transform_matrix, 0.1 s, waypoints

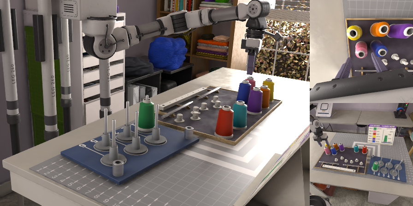R 749 283 127, 0 0 -100, 27 -96 0, 58. Base. Camera 1244 -1022 436, -55 77 -32, 81 59 4
matrix: 0.962 0.273 0.003 0.749 0.273 -0.962 0.000 0.283 0.003 0.001 -1.000 0.127; gripper: 0.058
base: 0.000 0.000 0.000

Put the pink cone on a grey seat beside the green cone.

matrix: 0.961 0.275 0.003 0.749 0.275 -0.961 -0.001 0.284 0.002 0.002 -1.000 0.112
